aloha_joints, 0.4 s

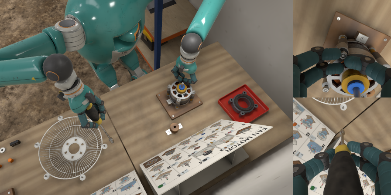R joints 124 112 -70 121 105 -89 -84, 439 -371 261, 35 0 -94, -52 83 -19, 15, tips 0 -17 145, 12 15 146, -12 16 146. L joints 139 49 -104 103 -66 69 80, 472 40 107, 0 -1 -100, 99 11 0, 2, tips 0 12 130, 12 -9 130, -12 -5 130. Torso joints 388. Base. Camera 762 -419 930, -36 30 -88, 68 73 -3
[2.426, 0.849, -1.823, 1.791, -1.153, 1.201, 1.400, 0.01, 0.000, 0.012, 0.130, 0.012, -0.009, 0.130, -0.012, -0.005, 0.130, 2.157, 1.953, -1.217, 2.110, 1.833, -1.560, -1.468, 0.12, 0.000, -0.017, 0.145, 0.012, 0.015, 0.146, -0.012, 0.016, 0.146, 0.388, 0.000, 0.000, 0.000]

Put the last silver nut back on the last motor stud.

[2.410, 0.857, -1.795, 1.799, -1.165, 1.222, 1.202, 0.00, 0.000, 0.009, 0.129, 0.012, -0.005, 0.128, -0.012, -0.005, 0.130, 2.157, 1.954, -1.216, 2.111, 1.833, -1.561, -1.468, 0.00, 0.000, 0.003, 0.136, 0.012, 0.000, 0.140, -0.012, 0.001, 0.140, 0.388, 0.000, 0.000, 0.000]
